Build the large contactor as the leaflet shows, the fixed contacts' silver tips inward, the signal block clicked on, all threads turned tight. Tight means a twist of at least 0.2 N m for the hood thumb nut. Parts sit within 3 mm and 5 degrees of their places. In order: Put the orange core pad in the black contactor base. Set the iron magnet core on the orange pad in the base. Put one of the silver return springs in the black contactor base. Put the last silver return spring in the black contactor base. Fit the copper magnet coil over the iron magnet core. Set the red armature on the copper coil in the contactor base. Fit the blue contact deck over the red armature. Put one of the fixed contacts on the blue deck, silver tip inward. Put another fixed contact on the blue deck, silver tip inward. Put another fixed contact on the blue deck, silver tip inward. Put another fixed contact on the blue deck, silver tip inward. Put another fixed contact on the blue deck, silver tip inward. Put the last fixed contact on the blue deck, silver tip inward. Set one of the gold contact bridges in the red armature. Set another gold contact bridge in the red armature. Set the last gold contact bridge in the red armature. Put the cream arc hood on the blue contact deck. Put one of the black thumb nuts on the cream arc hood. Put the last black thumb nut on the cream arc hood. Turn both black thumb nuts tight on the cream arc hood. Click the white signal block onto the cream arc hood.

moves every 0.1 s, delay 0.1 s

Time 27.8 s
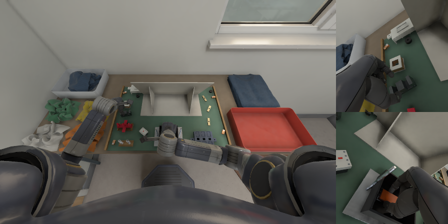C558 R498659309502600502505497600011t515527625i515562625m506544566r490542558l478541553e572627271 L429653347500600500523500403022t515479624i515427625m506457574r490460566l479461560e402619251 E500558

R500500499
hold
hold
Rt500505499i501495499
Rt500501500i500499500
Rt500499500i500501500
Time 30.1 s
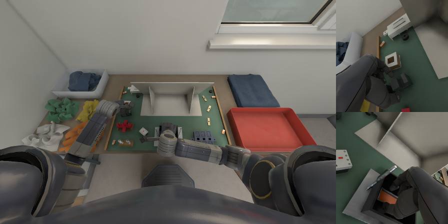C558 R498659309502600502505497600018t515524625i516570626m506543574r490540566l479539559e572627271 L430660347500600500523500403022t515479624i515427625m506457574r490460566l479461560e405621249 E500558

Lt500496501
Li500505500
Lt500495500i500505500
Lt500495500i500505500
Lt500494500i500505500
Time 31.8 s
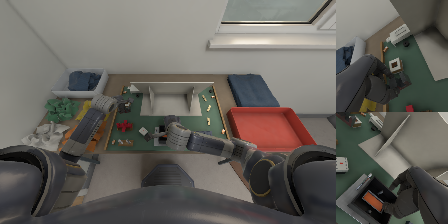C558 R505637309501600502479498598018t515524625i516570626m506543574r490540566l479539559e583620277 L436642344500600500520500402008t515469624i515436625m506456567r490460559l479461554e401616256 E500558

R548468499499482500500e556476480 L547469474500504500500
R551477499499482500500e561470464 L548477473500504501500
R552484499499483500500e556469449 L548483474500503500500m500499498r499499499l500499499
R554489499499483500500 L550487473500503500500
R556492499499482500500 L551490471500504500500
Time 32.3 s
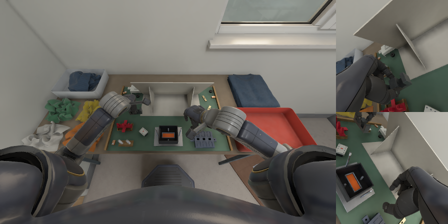C558 R532622309500600501447499585018t515524625i516570626m506543574r490540566l479539559e612604254 L461629330500600500513500401008t515469624i515436625m507456564r490459557l479459552e407617271 E500558

R558495499499482500500 L552493471499504500500r500499499l500499499e530501536
R557497499499482500500e507483451 L553496471499504500500e536499536
R548501499499484501500e501491468 L551502472500504500500e539501529
R537504499499487501500 L549508473500504499500e533492532
R526506499500490499500 L541521477500504499500e520486528
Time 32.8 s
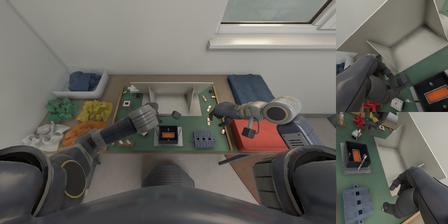C558 R561621310499600500424499565018t515524625i516570626m506543574r490540566l479539559e616596230 L490628314500600500505500400008t515469624i515436625m507455563r490458556l478458551e426616289 E500558

R514507499500494499500 L530538483500504500500e508496508
R505506499499497500500 L517545489e499506491
R500503499500498500500 L506541494500502499500e491507487
L501531497
L499520499
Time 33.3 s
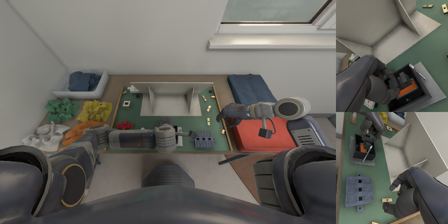C558 R567624310499600500418499557018t515524625i516570626m506543574r490540566l479539559e616596228 L501648308500600500500500400008t515469624i515436625m507455563r490458556l478458551e425617288 E500558

R499499499 L499509499
L499502499
hold
hold
hold
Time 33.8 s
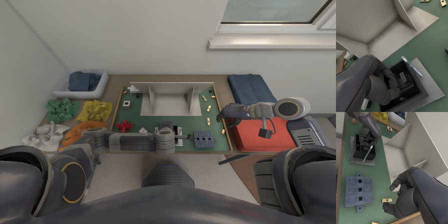C558 R567624310500600500418500558018t515524625i516570626m506543574r490540566l479539559e616596228 L502652308500600500500500400008t515469624i515436625m507455563r490458556l478458551e425617287 E500558

hold
R498499499
L499498500
hold
hold
hold
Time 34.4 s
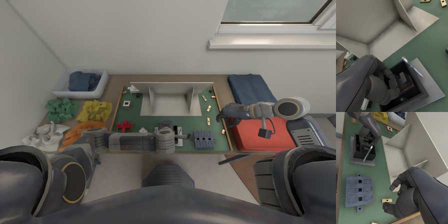C558 R567624310500600500418500558018t515524625i516570626m506543574r490540566l479539559e616596229 L502652308500600500500500400008t515469624i515436625m507455563r490458556l478458551e425617287 E500558

L498500499
L498501498
L497501498500499499500
L497502499
L498502500
L498502500
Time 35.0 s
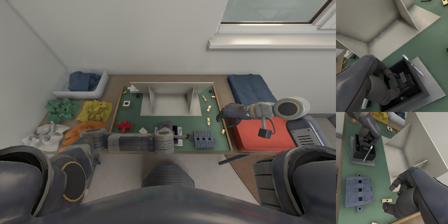C558 R567624310500600500418500558018t515524625i516570626m506543574r490540566l479539559e616596229 L501653308501600500501500400008t515469624i515436625m507455563r490458556l478458551e423617286 E500558

L498502500
L498501500
L498501500
L499502499
L499502499t503480494r500499500
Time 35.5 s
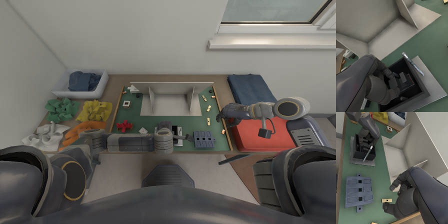C558 R567624310500600500418500558018t515524625i516570626m506543574r490540566l479539559e616596229 L500655309501600500501500400008t515469624i515436625m507455563r490458556l478458551e422617285 E500558

L499501499
L499500499
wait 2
L499500499t502486496i502515496
Lt500496499i500504499
Lt500501500i500499500
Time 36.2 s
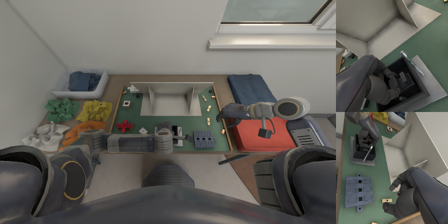C558 R567624310500600500418500558018t515524625i516570626m506543574r490540566l479539559e616596229 L500656309501600500501500400011t515471625i515434626m507455563r490457556l478458551e422617285 E500558

Lt500502500i500498500
Lt500503500i500497500
Lt500505500i500496500m500500501
Lt500505500i500496500m500501505r500500503l500501501
Li500498500m500500506r500501504l501502505
Lt500501500m500500506r500504505l500502504
Lm500500506r500502506l501501506
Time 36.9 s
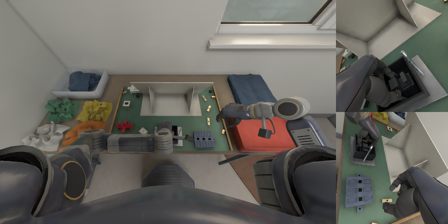C558 R567624310500600500418500558018t515524625i516570626m506543574r490540566l479539559e616596229 L500656309501600500501500400018t515476625i515430626m507456568r490458559l478460554e422617285 E500558

L500497499r500500504
L499488499m500501504r500499503l501501504
L498479499500502500500m500500502r500500502l500500502
L497473499500509500500e493489511
L493469498500518500500r500501501e480480513
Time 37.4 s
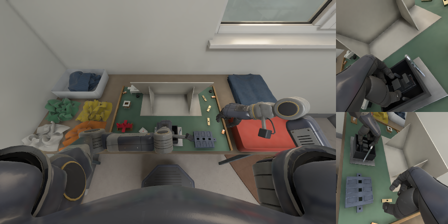C558 R567624310500600500418500558018t515524625i516570626m506543574r490540566l479539559e616596229 L500650308501600500498500400018t515476625i515430626m507457574r490459565l479461559e421615288 E500558

L480464496500525500500e460471506
L468464494500530500500t500497499i500503499e440462494
L459473492500531500500t500492498i501508498m500500499r500500499l500500499e428453475
L455483489500530500500t500498500i500502500m499500500r500500501l501500500e426444455
R499499498 L453490488499530500500t500493499i501507499m500500499r500500499l500500499
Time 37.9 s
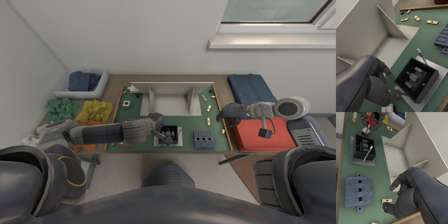C558 R567624310499600500418499558018t515524625i516570626m506543574r490540566l479539559e616596228 L485633306500600500449500414011t515472624i516435624m507456573r490460565l478461559e389592279 E500558

L453496488499530500500t501487497i502512497m500500497r500500497l500500497
L459499491500525500500t500502500i500498500m500500501r500500501l500500501
L468501495500519499500r500500502l500500501
L473503496500517499500t499510502i498491502r500500502
L473503496500516500500l500500501e499462482
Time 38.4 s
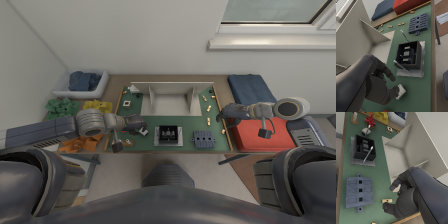C558 R567624310500600500418500558018t515524625i516570626m506543574r490540566l479539559e616596229 L463632301500600500415500447010t515471624i516434625m506456574r490460566l478461559e373555256 E500558

L471506496500517501500e497495474
L471511494500519500500e497526468
L471513492500521499500e499534471
L475517493500522499500
L481523496500521500500
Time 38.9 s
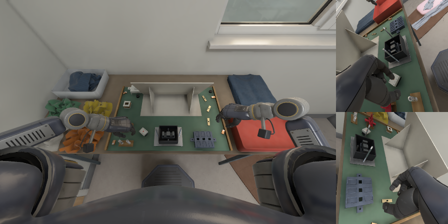C558 R567624310500600500418500558018t515524625i516570626m506543574r490540566l479539559e616596229 L448637299500600500402500479014t515474624i515433625m506456574r490460566l478461560e373563242 E500558

L489524497500517501500
L496518498500510501500
L499510498500504500500
hold
hold
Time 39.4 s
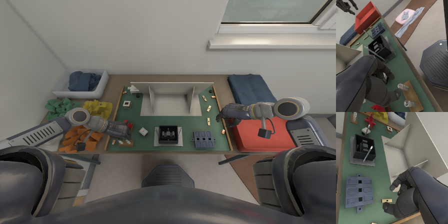C558 R567624310500600500418500558018t515524625i516570626m506543574r490540566l479539559e616596228 L443647297500600500400500501014t515474624i515433625m506456574r490460566l478461560e373569244 E500558

hold
hold
hold
hold
L501499500
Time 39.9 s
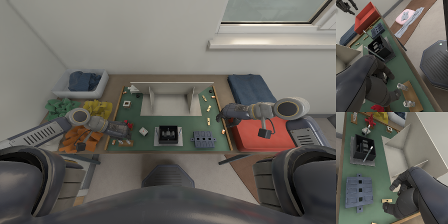C558 R567624310500600500418500558018t515524625i516570626m506543574r490540566l479539559e616596229 L443647298500600500400500500014t515474624i515433625m506456574r490460566l478461560e373569244 E500558

hold
hold
L500501500
L500505499
L500510499500501501500
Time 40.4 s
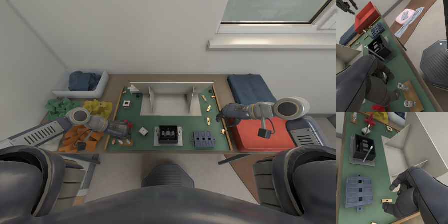C558 R567624310500600500418500558018t515524625i516570626m506543574r490540566l479539559e616596229 L444647298500600500400500500014t515474624i515433625m506456574r490460566l478461560e373570245 E500558

L500513499e500504505
L501513499e500505503
L500509499e501505502
L500506499t500496500i500503500e500503500
Lt500495500i500504500e500502500
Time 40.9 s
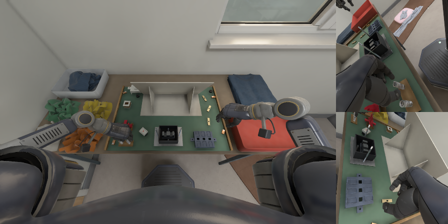C558 R567624310500600500418500558018t515524625i516570626m506543574r490540566l479539559e616596229 L444653298499600500400499501013t515473624i515433625m506456574r490460566l478461560e374572247 E500558

Lt500495500
Lt500496500i500504500
Lt500496500i500504500
Lt500496500i500504500
Lt500496500i501504500
